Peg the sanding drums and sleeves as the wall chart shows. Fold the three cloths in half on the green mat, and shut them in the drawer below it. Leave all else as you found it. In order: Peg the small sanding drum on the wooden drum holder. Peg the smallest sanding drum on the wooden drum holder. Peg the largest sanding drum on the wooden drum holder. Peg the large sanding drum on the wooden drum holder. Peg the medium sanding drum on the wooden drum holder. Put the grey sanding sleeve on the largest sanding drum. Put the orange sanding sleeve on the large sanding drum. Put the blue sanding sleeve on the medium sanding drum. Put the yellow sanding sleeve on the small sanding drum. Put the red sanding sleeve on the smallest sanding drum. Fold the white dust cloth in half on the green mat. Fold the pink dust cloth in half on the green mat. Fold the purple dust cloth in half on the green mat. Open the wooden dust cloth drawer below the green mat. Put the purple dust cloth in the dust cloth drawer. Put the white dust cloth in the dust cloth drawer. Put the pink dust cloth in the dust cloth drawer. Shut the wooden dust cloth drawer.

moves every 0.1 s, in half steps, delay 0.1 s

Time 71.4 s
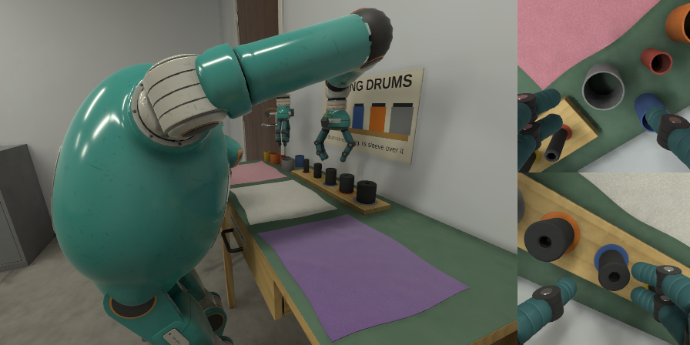C516 R563545439499600501421498562044t500469645i512530647m488530647e551477368 L529544508500600500534500594069t500544645i512457646m488458647e457481532

R505494412500484500500
R505496410498486501500
R505496412498486501500
R505496412498484501500
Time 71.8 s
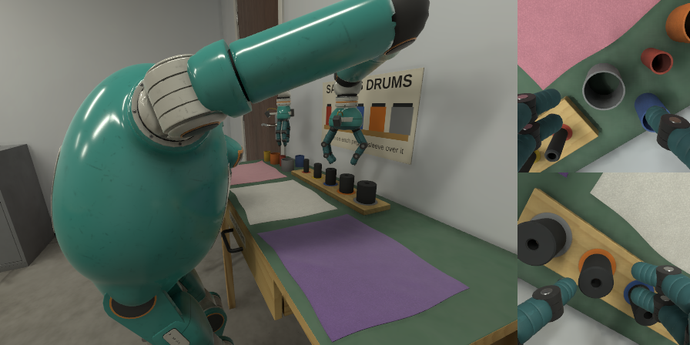C516 R564544420499600501415499553044t500469645i512530647m488530647e553474349 L529544508500600500534500594069t500544645i512457646m488458647e457481532

R505496412500484500500
R505496412500486500500
R505496410498486501500
R505496412498486501500
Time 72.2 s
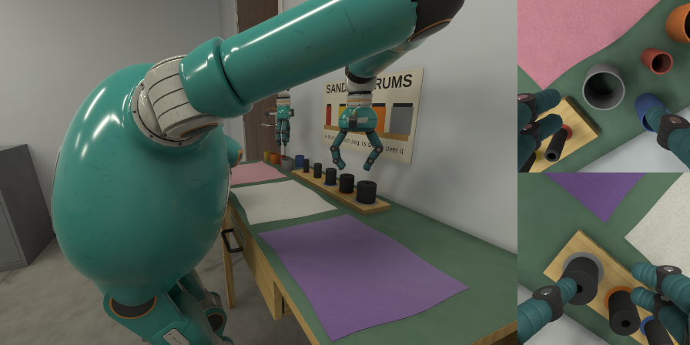C516 R565543400500600501410499543044t500469645i512530647m488530647e551473330 L529544508500600500534500594069t500544645i512457646m488458647e457481532

R505496412498486501500e473498422
R505496412500484500500e467498422
R505496412500484500500e464500427
R505496412498486501500e461498432
